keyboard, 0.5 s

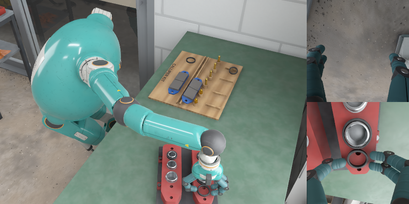R 157 910 566, 0 100 -1, 100 0 -6, 42, tips 0 -30 129, 12 29 130, -12 28 130. L -270 1595 1611, 0 100 0, 7 0 -100, 126, tips 0 75 145, 12 -74 147, -12 -74 147. Base. Camera 1812, 0 68 73, 100 0 0

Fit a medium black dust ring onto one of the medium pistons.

R> x10 thumb 0 3 -1 index 0 -4 0 middle 0 -4 -1
